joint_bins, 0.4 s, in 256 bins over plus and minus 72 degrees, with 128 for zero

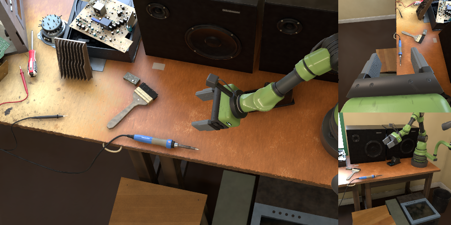R joints -30 23 109 -118 27 -64, 404 153 293, 85 6 -52, 10 -99 6, 73. Camera 208 779 1516, 20 -43 -88, -96 -24 -10

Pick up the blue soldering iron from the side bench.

137 162 91 179 116 86 179
